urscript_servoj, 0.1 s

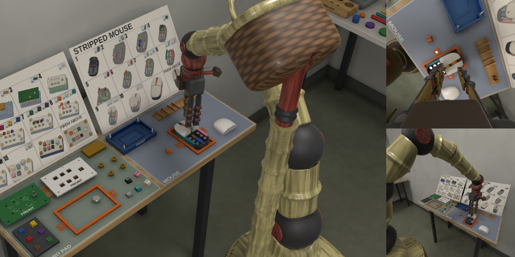R joints 8 14 24 88 0 54 -84, 612 -86 78, 0 0 -100, 97 -25 0, 39. Torso joints 46. Base. Camera -541 790 1327, 59 -46 -67, -57 -82 6
servoj([0.1472, 0.2462, 0.4133, 1.5343, -0.0002, 0.9440, -1.4672])
rq_move(180)
set_torso([0.046])
set_base([0.000, 0.000, 0.0000])

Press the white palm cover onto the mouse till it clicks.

servoj([0.2140, 0.2329, 0.4196, 1.5486, -0.0002, 0.9354, -1.1773])
rq_move(111)
set_base([0.000, 0.000, -0.0001])
